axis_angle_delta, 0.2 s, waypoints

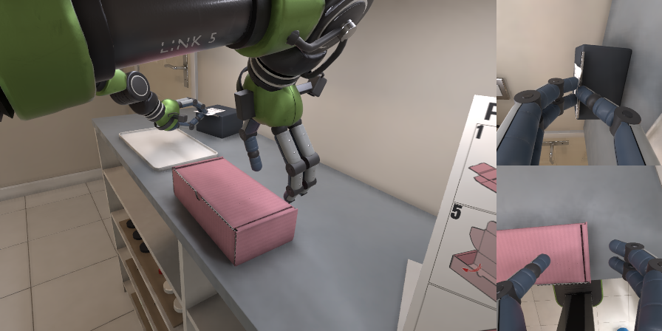R 536 -119 130, 21 2 -98, -3 -100 -3, 72, tips 0 -45 146, 12 44 147, -12 44 147. L 692 393 78, 98 14 -11, -11 -2 -99, 0, tips 0 4 145, 12 -8 146, -12 -7 146. Base. Camera 277 -385 313, 56 71 -42, 80 -60 5

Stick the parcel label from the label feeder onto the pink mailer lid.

right position: 0.0 0.0 0.0; gripper: 7.2; thumb: 0.0 0.0 0.0; index: 0.0 0.0 0.0; middle: 0.0 0.0 0.0
left position: -1.5 -0.4 0.3; thumb: 0.0 -1.1 -0.6; index: 0.0 0.9 -0.4; middle: 0.0 0.9 -0.4
